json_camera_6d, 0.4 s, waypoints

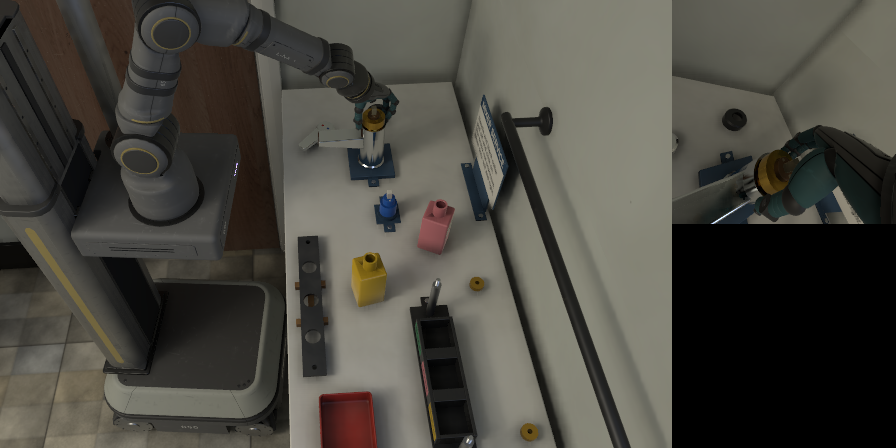R 77 -222 1252, -1 61 79, 82 -45 36, 57, tips 13 4 104, 18 74 105, 4 74 105. Base. Camera 1007, 0 -60 -80
{"arm": {"position": [0.077, -0.222, 1.252], "rotation": [-0.574, -0.652, 0.495, 0.819, -0.447, 0.360], "gripper": 0.057, "thumb": [0.013, 0.004, 0.104], "index": [0.018, 0.074, 0.105], "middle": [0.004, 0.074, 0.105]}, "base": [0.000, 0.000, 0.000]}

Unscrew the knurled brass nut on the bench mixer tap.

{"arm": {"position": [0.077, -0.225, 1.252], "rotation": [-0.034, -0.797, 0.603, 0.999, -0.025, 0.024], "gripper": 0.058, "thumb": [0.013, 0.004, 0.105], "index": [0.018, 0.075, 0.105], "middle": [0.004, 0.075, 0.105]}, "base": [0.000, 0.000, 0.000]}
